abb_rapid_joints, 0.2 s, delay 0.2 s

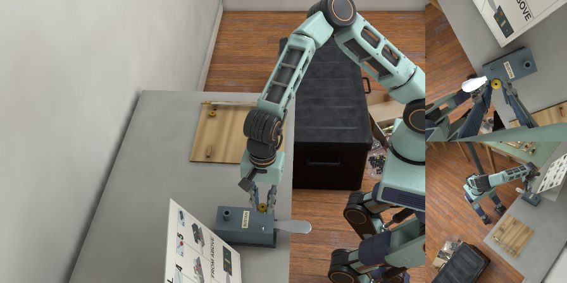R joints 4 47 75 101 131 -71 -12, 368 348 952, 1 0 -100, 100 10 1, 23. Torso joints 310. Base. Camera 113 1065 1957, 33 -63 -71, -92 -39 -9
MoveAbsJ [4.4,47.2,74.7,101.0,131.2,-71.0,-12.0], vmax, fine, tool0;
g_MoveTo 23.4;
Set_torso [309.8];
Set_base [0.0,0.0,0.0];

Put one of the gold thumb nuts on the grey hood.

MoveAbsJ [1.4,49.2,72.9,101.2,129.0,-69.5,-12.3], vmax, fine, tool0;
g_MoveTo 17.6;
Set_base [-0.1,0.0,0.0];
